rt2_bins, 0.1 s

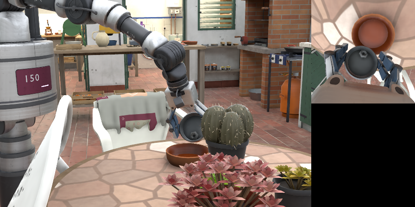R 699 178 824, 11 32 -94, -96 -22 -19, 95. Camera 1318 -844 1169, -58 78 -21, 80 59 -2

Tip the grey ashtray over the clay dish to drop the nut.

0 129 125 127 148 130 121 75
